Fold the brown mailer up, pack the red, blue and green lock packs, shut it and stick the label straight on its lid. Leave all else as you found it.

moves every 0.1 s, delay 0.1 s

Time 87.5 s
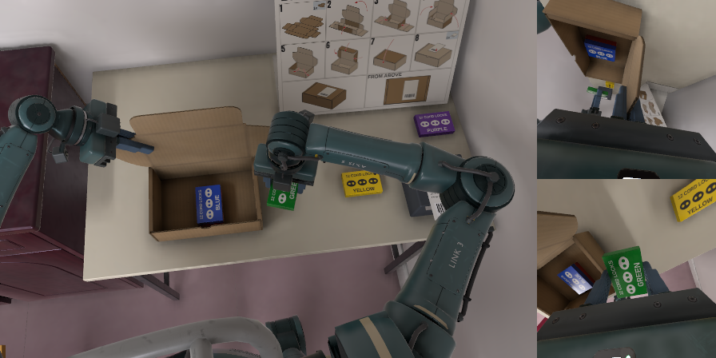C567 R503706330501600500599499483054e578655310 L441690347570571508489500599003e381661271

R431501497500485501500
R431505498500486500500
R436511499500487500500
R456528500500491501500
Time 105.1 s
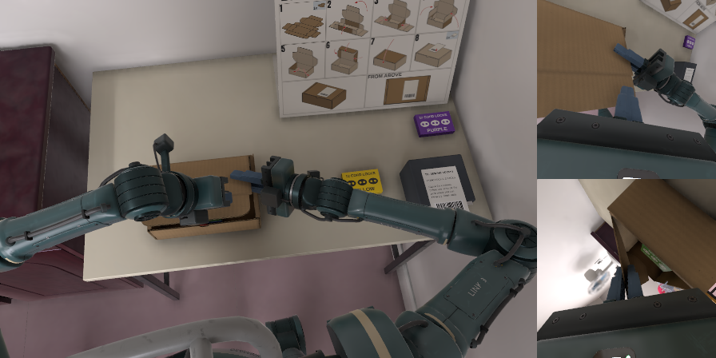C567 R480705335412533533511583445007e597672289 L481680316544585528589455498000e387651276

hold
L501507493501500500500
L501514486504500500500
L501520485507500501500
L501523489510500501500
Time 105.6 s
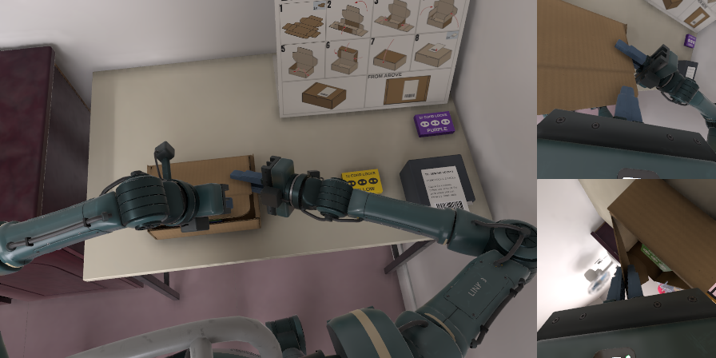C567 R480705335412533533511583445007e597672289 L481683313544585530589455497000e386653276

L501527494511500501500
L500530498511500502500e495515496
L499529504510500502500e498513497
L498526510509500502500
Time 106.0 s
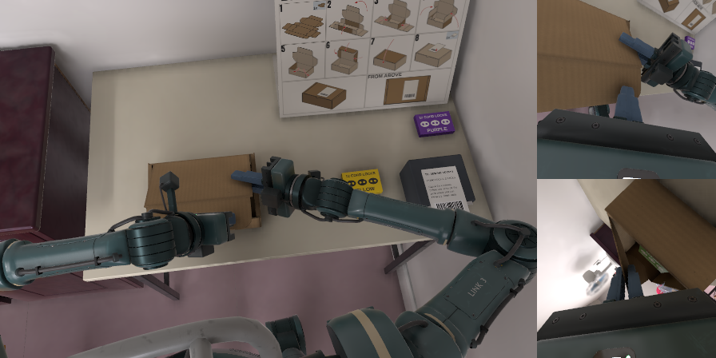C567 R481706335412535533512583445007e597672289 L481693310543579543590457490000e384658274

R499499498499500501500 L497521514509500502500
R499499498 L497517516508500502500
R499501497501500501500 L497514516506500501500
R499502496502499502500 L497511514505500501500
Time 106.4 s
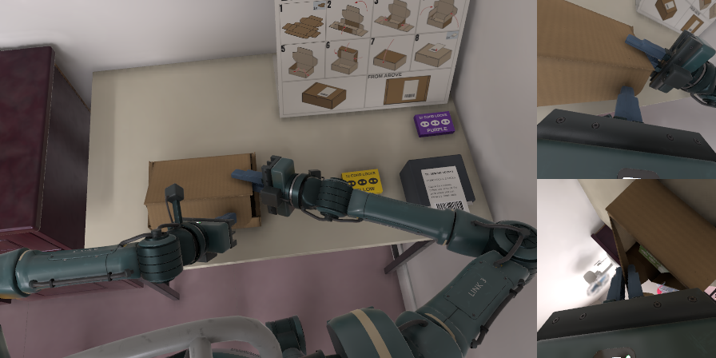C567 R481706336413535534512583446007e597673289 L481701314542574553590460484000e384663273

R499504495504499502500 L498509510
R500505495505499501500 L498508507501499501500
R500507495507499501500 L499508504
R500508494508499501500 L499507501
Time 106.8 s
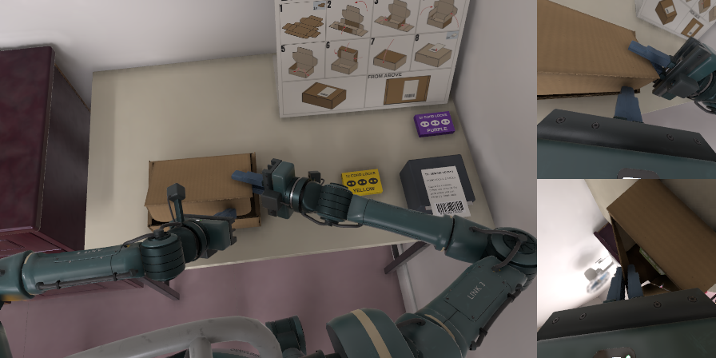C567 R481706335412531536510587452007e597676287 L480704318542571556591462482000e384666272

R500508494507499501500 L499505499
R500508495506499500500 L500503499
R500509495506500500500 L500503499
R501510496506500500500 L500502500
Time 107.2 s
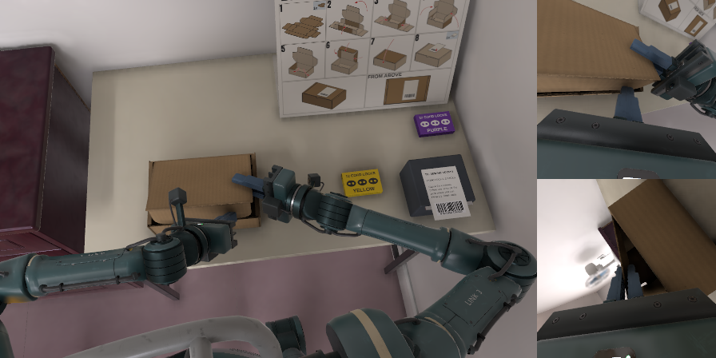C567 R480708334411524539509592462007e597683283 L480707316541572556591462483000e384668272

L500500501
R501507497501499499500
hold
L499499503500500500500
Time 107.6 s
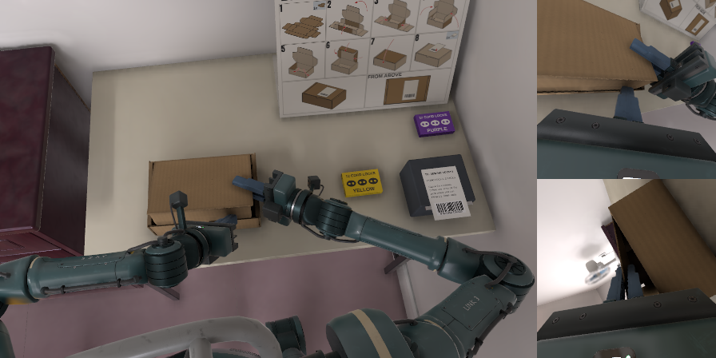C567 R480709334411521541507595468007e596687280 L481708316541572556591462483000e384669272

hold
hold
L496489497493498501500
L492480493485497502500
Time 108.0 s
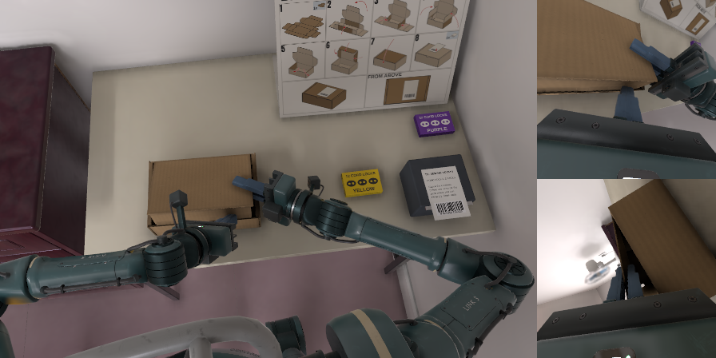C567 R480709334411520541507595469007e596687279 L481708316541572556591462483000e384669272

L487477496479497504500
L481479503477497506500
L477481510476497508500
L476485515477497508500
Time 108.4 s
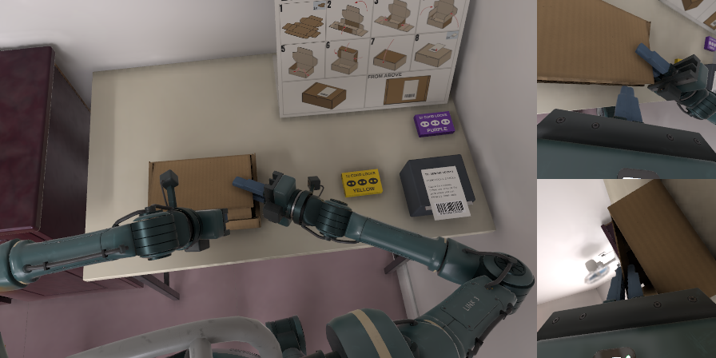C567 R480709333411520541507595469007e596687279 L475700314535586536593464496000e384658274

L477495518482498506500e510486507
L480505520488498504500
L485513515494499502500
L492515508
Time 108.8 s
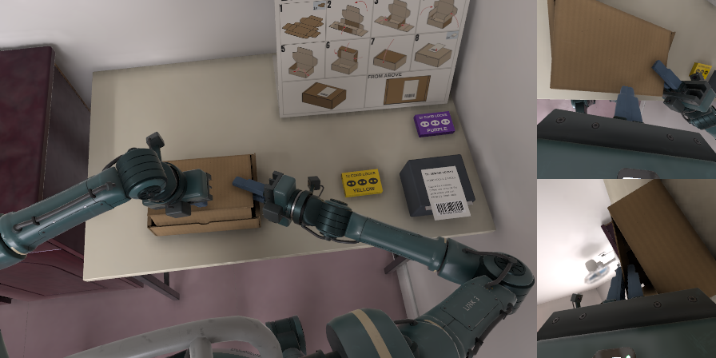C567 R480709333411520541507595469007e597687279 L466697322526596513596473508000e387652276

L497510503
L499504502
hold
hold
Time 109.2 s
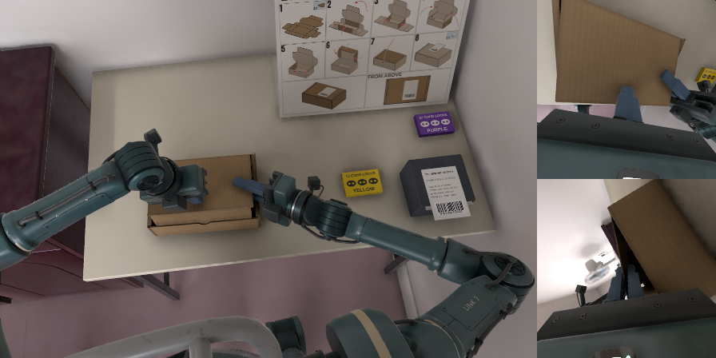C567 R480709333411520541507595469007e597687279 L464701324525596511596474508000e387655276

R500500500500500500500
hold
hold
hold
R500500500500500500515
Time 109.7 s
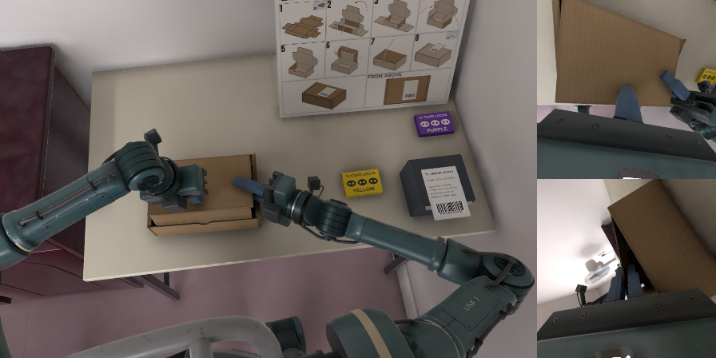C567 R480709333411520541507595469007e596687279 L464701324525596512596474508000e387655276

hold
hold
hold
hold
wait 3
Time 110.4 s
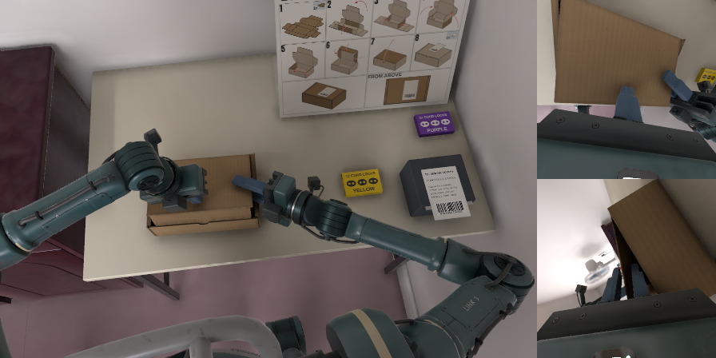C567 R480709333411520541507595469022e596687279 L464701324525596512596474508000e387655276

R501500500
R509498497499500499500
R520496494
R528491492
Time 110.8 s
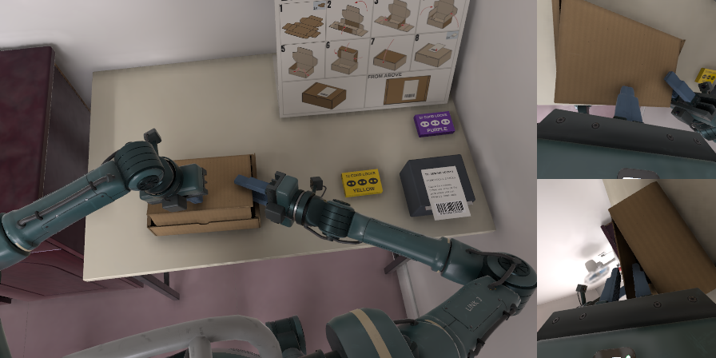C567 R483709333411522541508594468022e598685279 L464701324525596512596474508000e387655276

R531488493
R532486495
R533486497e516452491
R533486500e513446494
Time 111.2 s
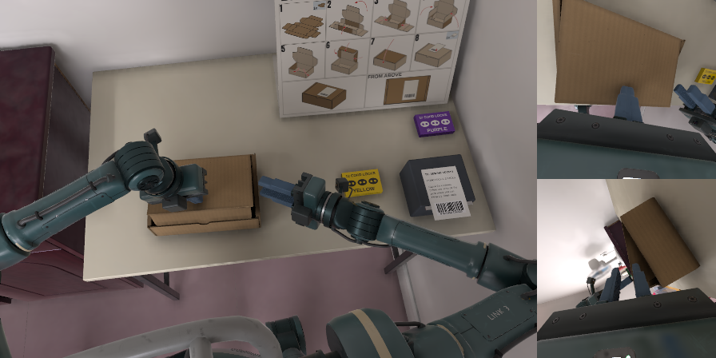C567 R496704330411522541508594467022e606672273 L464701324525596512596474508000e387655276

R532486504
R529488505500499500500 L500505498
R525491505 L501510496
R516495504 L501514495
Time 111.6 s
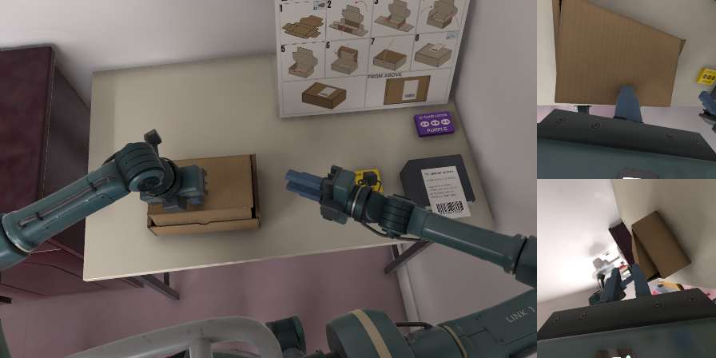C567 R509698331411522540508594468022e610651270 L464702324525596512596474508000e387655276

R506498502 L501514495
L500513496
L500514497
L500514497
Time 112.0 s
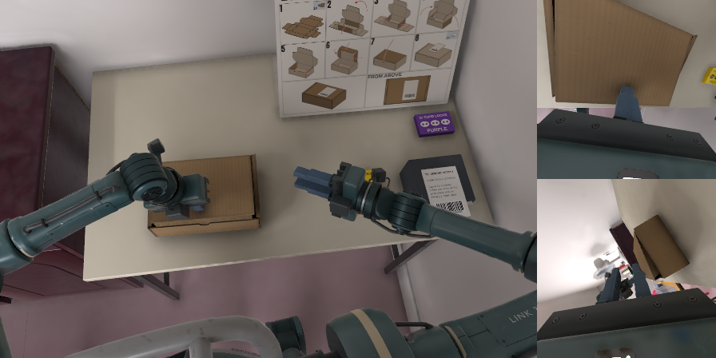C567 R512697332411522540508594467022e610646270 L464707322525596512596474508000e386658276

L500514498
L500511499
L500508500
L500505500
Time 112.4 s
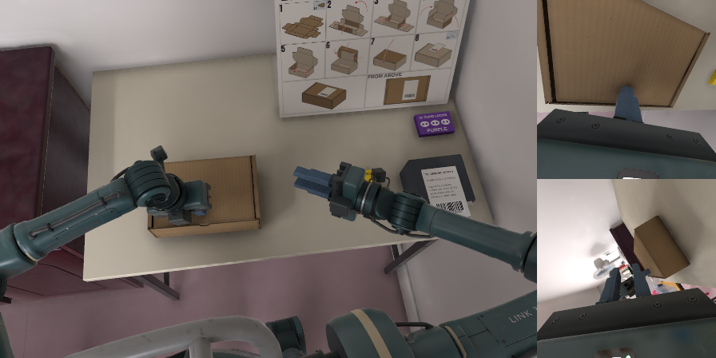C567 R512697332411522540508594467022e610646270 L464712321525596512596474508000e386661275

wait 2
L500503500
hold
R501500501
hold
R500501501
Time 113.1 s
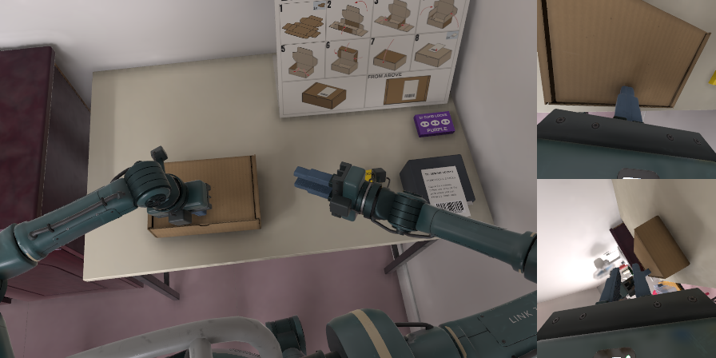C567 R512697332411522540508594468022e610646270 L464713321525596512596474508000e386661275

hold
hold
L499489501
L496476503499498500500
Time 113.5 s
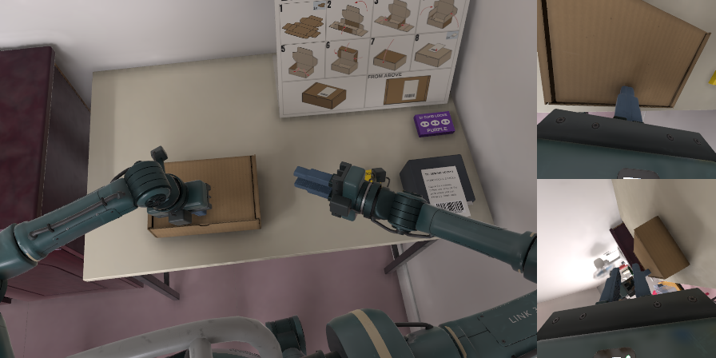C567 R512698332411522540508594468022e610646270 L464712321525596512596474509000e386661275

L483468513499493498500
L468472522498488496500e486485492
L458478529497485495500
L455484531497484495500
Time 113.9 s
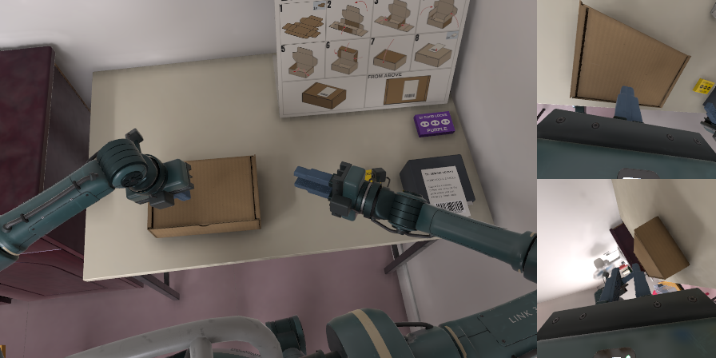C567 R512698332411522540508594468022e610646270 L455701328527595512593471520000e383656273

L455487531497483495500
L455487531497483495500
L456487530498483495500
L458487529498484495500
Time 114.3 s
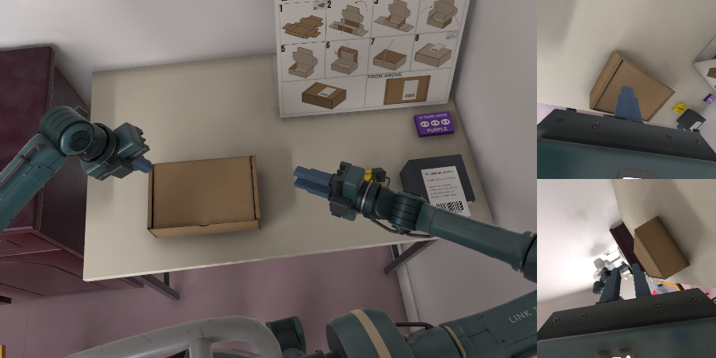C567 R512698332411522540508594468022e610646270 L436695341531594515583465543000e379654270

L465490523498487496500
L474493517499491498500
L487496509500495499500
L496498504
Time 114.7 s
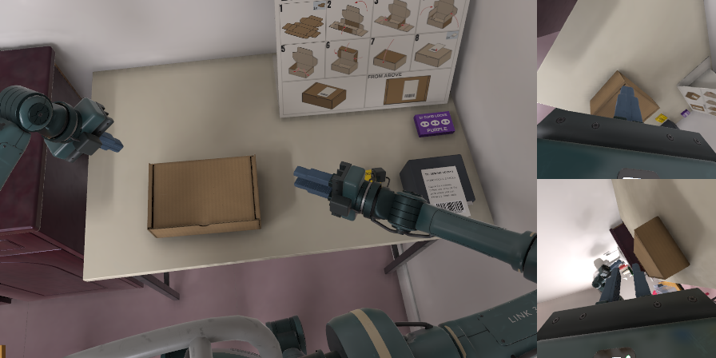C567 R512698332411522540508594467022e610646270 L423691349534592518573462557000e378653270

hold
L500500500
B499500499
B493503490
B481509473
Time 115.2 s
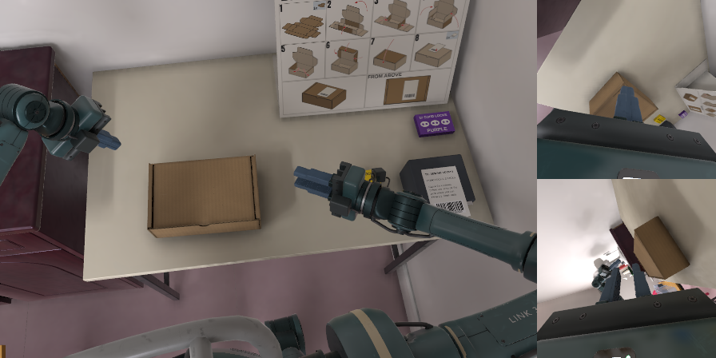C567 R512698332411522540508594467022e610646270 L423691350534592518572462558000e378653270

B469516454
B460521442
B458523439
B462520445
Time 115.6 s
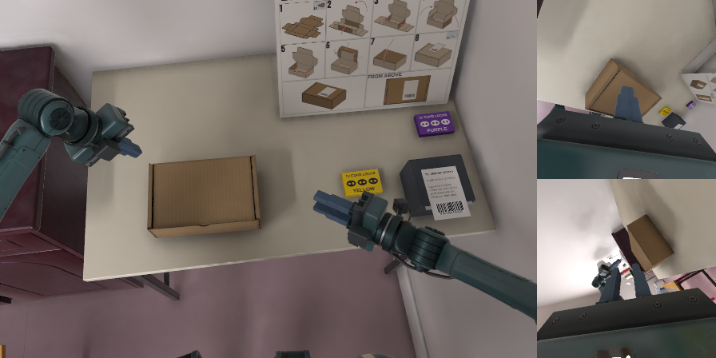C567 R523698316416522550505594467022e613646243 L436691344535592514578462549000e383653270

B471515457
B483508475
hold
hold
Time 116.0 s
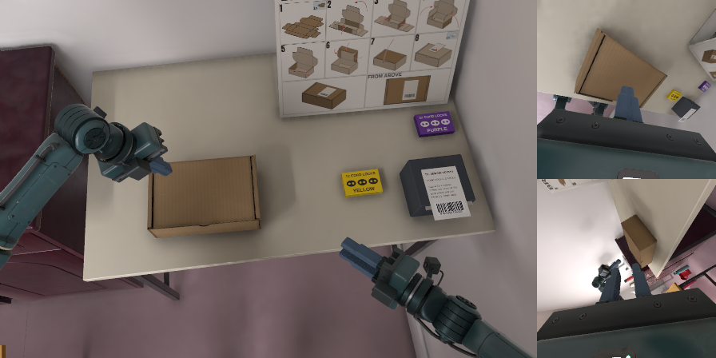C567 R533697296423522561500594467022e613646212 L450690334537592510584462538000e388653268

hold
hold
hold
hold
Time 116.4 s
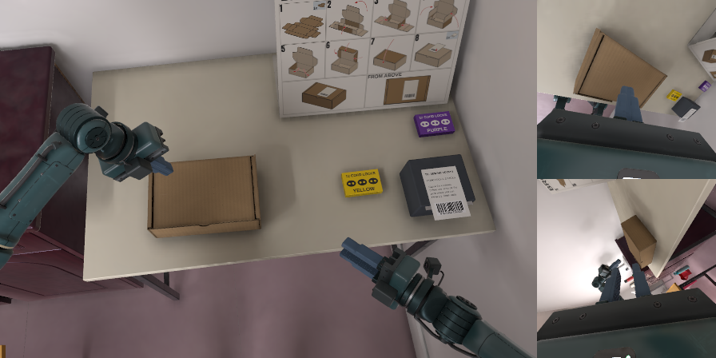C567 R533698297423522560500594466022e613646212 L450691335537592510584462539000e388653268

R511499504501504499500
R524496508502508498504
R537494513502512496500
R545494515502515495506
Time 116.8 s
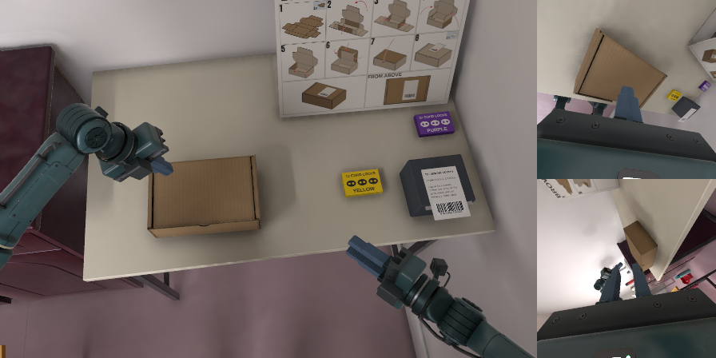C567 R538697298427522565500595468022e613643211 L450691335537592510584462539000e388653268

R551495515503516495500
R553496514504517495500
R554500510503518494500
R554503506503518494500
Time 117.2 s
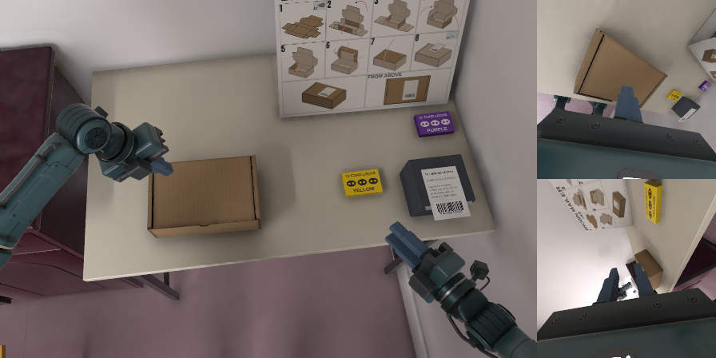C567 R558695304445524580500596472028e612635207 L450691335537592510584462539000e388653268

R554507502503517495500
R553510498504517495500
R550511496503516495500
R546511495503515496500
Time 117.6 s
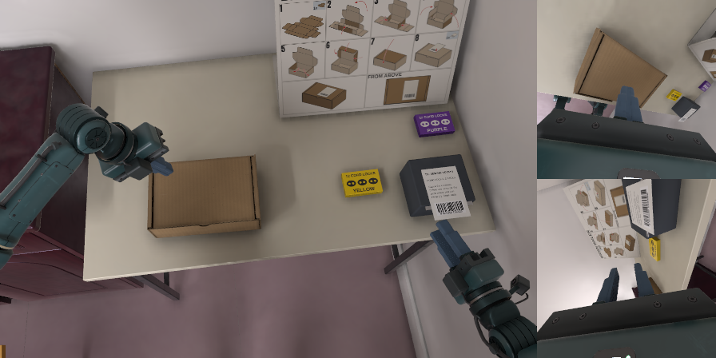C567 R580697306469523592501597476028e611632203 L450691335537592510584462539000e388653268

R537509496502512497500
R525507497501508497500
R513504498501505498500
hold
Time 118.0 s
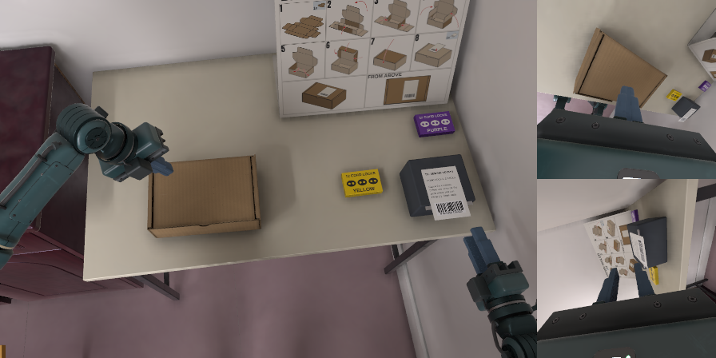C567 R597701304487521597503598479028e611632203 L450691335537592510584462539000e388653268

R500500500
hold
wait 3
R499499500
hold
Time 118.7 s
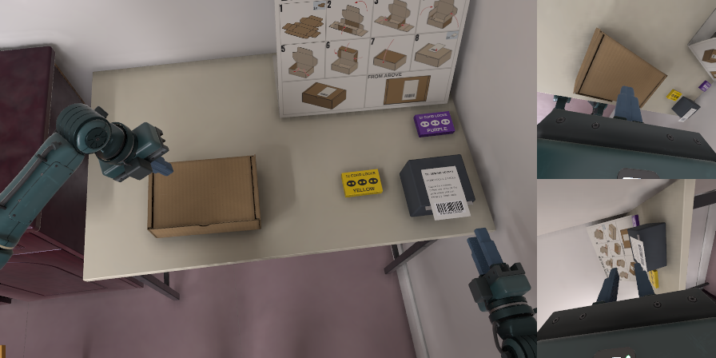C567 R597701304488521597503598480028e611632203 L450691335537592510584462539000e388653268

hold
hold
R500509507
R499517514
R498523518
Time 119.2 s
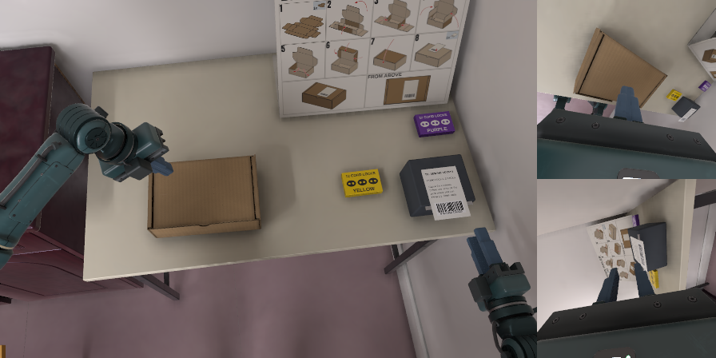C567 R597702304488520597503598480028e611633204 L450691335537592510584462539000e388653268

R498522519
R497518522
R497513525
R497508523
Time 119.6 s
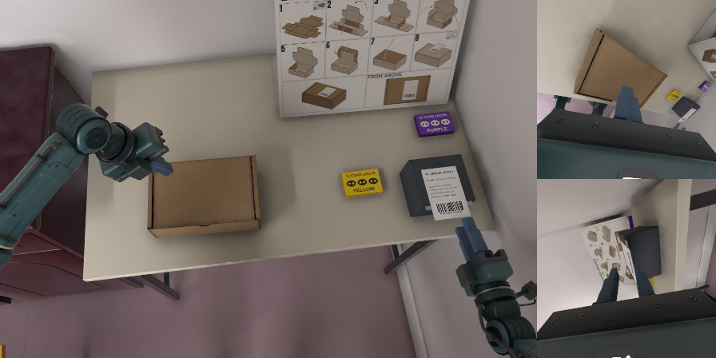C567 R596711313488521597503598480028e613645209 L450691335537592510584462539000e388653268

R498504518500500500481
R499499510
R500496504
hold
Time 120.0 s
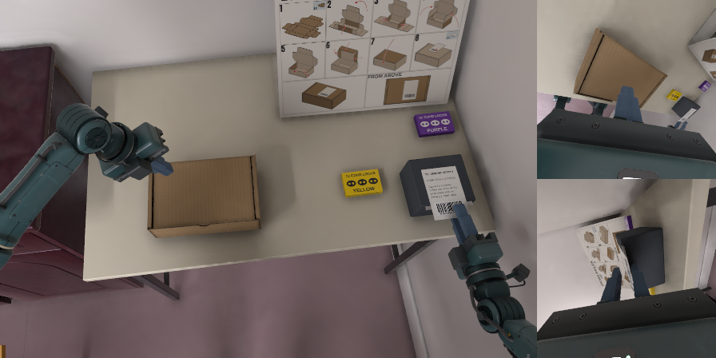C567 R595713320488521597503598480015e613652212 L450691335537592510584462539000e388653268

hold
R500500500500500501492
hold
R500499500500500500500
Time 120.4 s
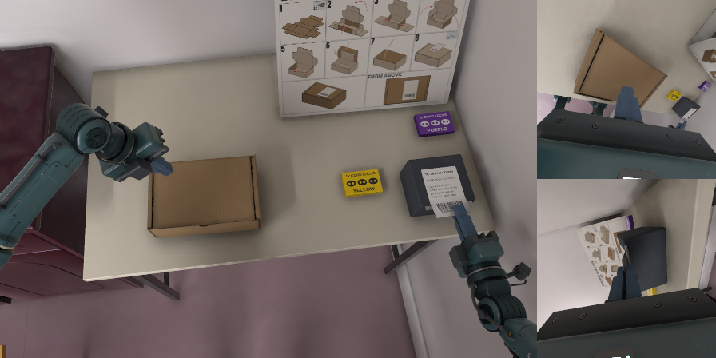C567 R595713320488521597503598479000e613652212 L450691335537592510584462539000e388653268

hold
hold
R500492499
R499484498
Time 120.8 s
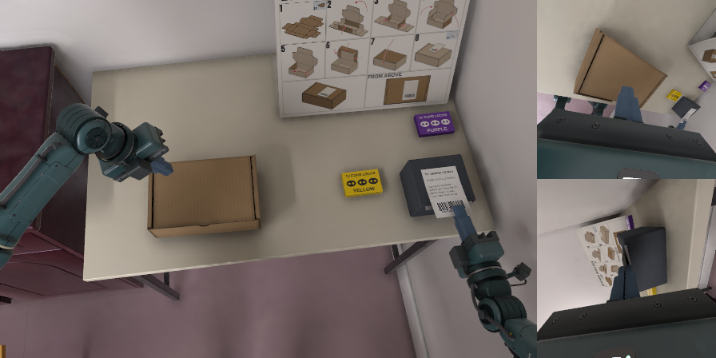C567 R595712321488521597503598479000e613652212 L450691335537592510584462539000e388653268

R497473496
R492469496
R477473500500502500500
R460483505500503500500
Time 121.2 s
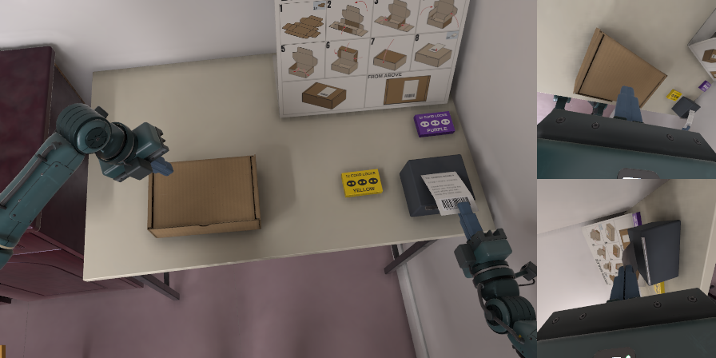C567 R594703319488521597503598479000e613644209 L450691335537592510584462539000e388653268

R449492508500503500500
R448497509500503500500
R448500508500504500500
R450500508500504500500
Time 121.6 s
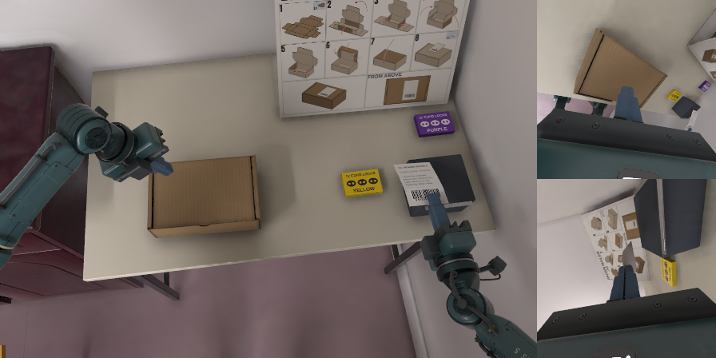C567 R575698322493521598501598479000e613651212 L450691335537592510584462539000e388653268

R457499507
R465499505500502500500e492524523
R470500504e492509527
R466499505500501500500e490503534
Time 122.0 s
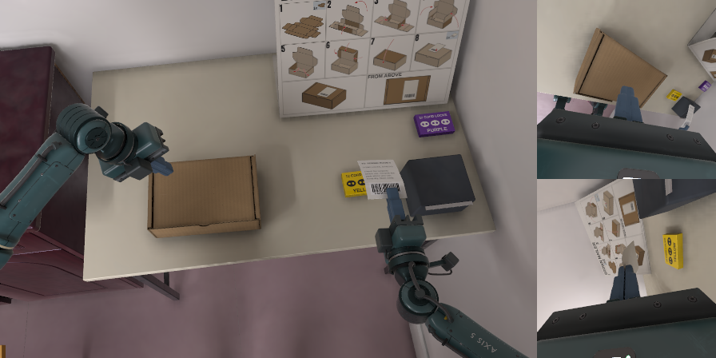C567 R557698325497521598500598479000e610666221 L450691335537592510584462539000e388653268

R458500505499502500500e485505542
R451500505e478506549
R447500504e472506551
R446501503e468507549
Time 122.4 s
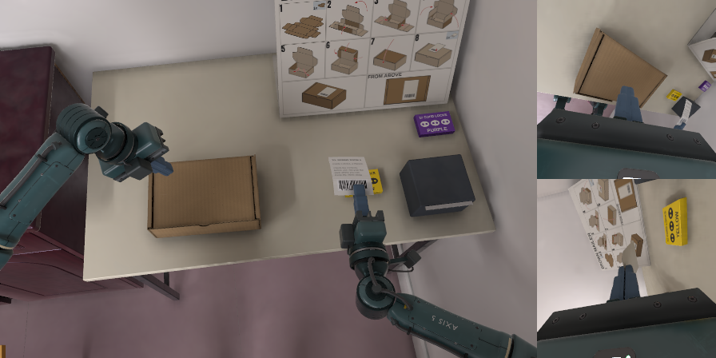C567 R540697327499521598500598479000e604668238 L450691335537592510584462539000e388653268

R446501502e462508547
R446502501e460508543
R446502500500499500500e458504540
R445502498500498500500e454496539
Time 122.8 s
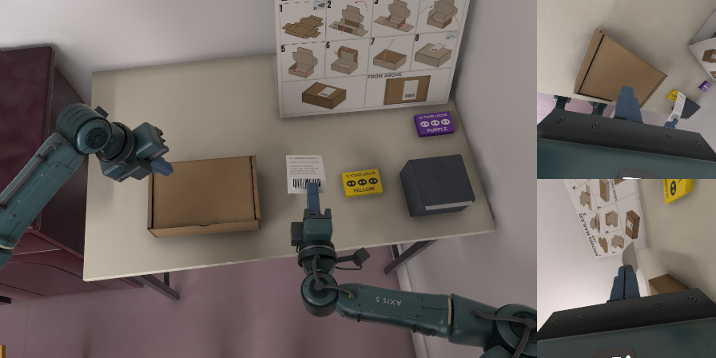C567 R517698328500521598500598479000e589671258 L450691335537592510584462539000e388653268

R445502497500497500500e452487537
R445502496499497500500e449482534
R446503496499497500500e446478530
R449503496499497500500e446478524
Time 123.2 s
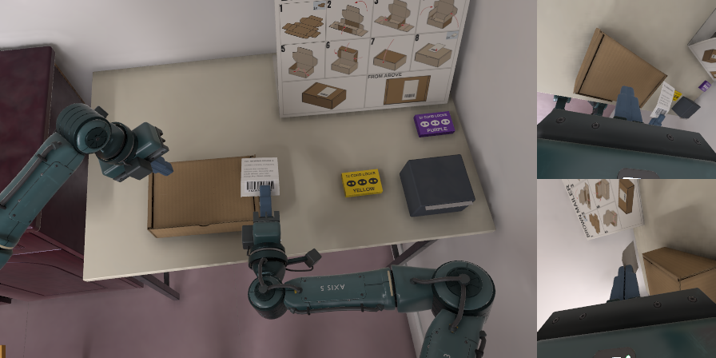C567 R494699327496521598501598479000e569667273 L450691335537592510584462539000e388653268

R454502496500497500500e451480517
R462502497e461490510
R472502498500498500500e472497505
R481502498e482496503
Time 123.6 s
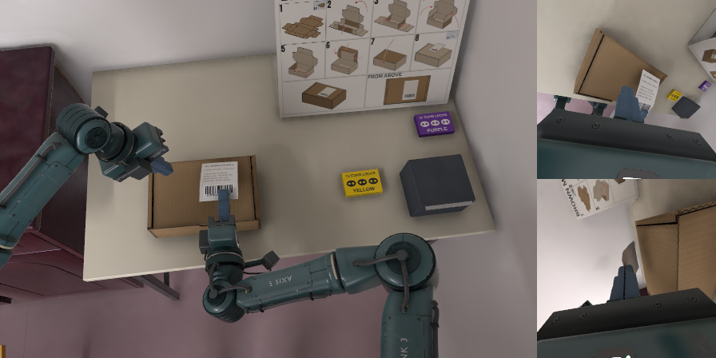C567 R475699326493520598502598480000e548660281 L450691335537592510584462539000e388653268

R491501499e492494502
hold
hold
hold
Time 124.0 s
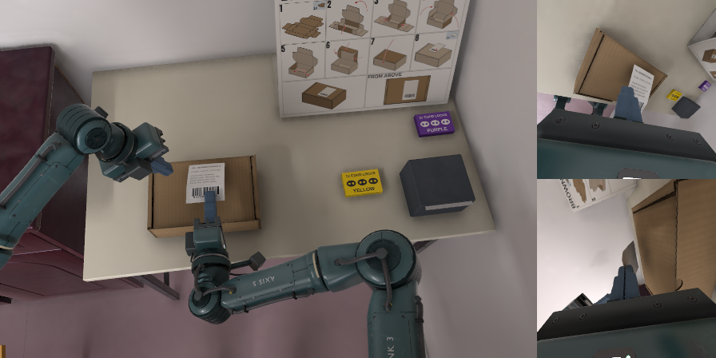C567 R470700325492520598502598480000e543659282 L450691335537592510584462539000e388653268

R501505500 L509506503
R503511500 L518512506
R504515500 L526518508
R504515499 L529520510
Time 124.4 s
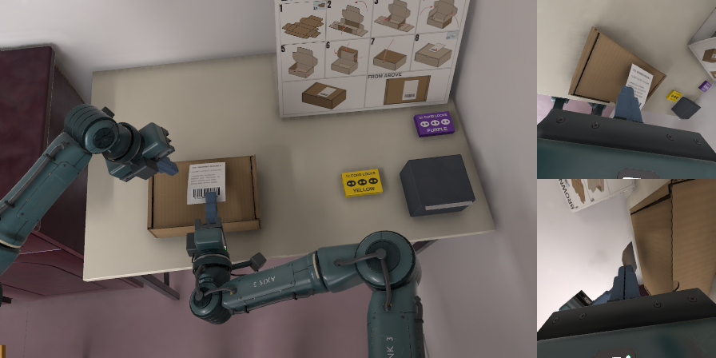C567 R471702325492521598502598480000e543660282 L454693336537592510584462539000e391654270

R502515497 L531521510
R501514496 L529519509
R500513496 L524516507
R500512496 L518512506
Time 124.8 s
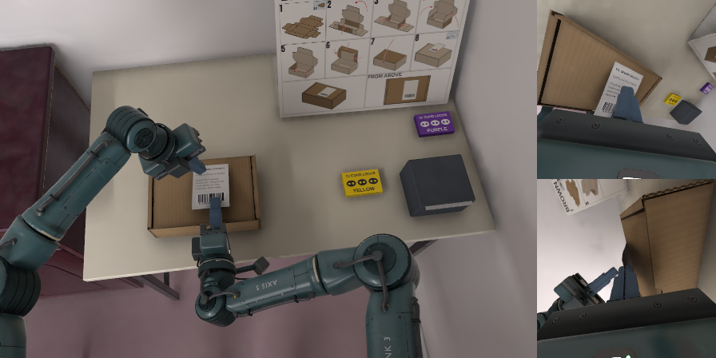C567 R472708324492520598502598480000e543664281 L466701340537592509584462539000e403658273

R500507498 L510506504
hold
hold
hold
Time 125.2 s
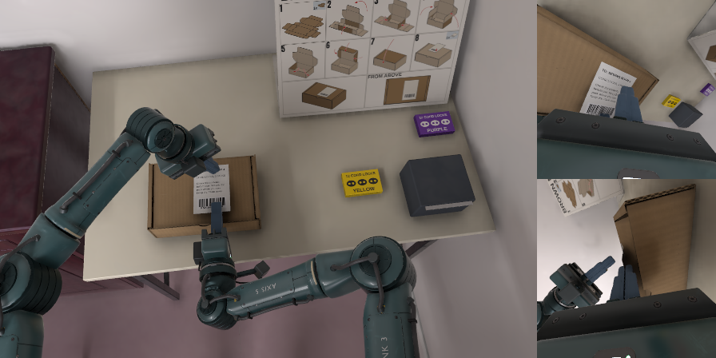C567 R472711323492520598502598480000e542666281 L471704342537592510584462539000e408659275

L500509500
L500516500
L500519500
L500516500
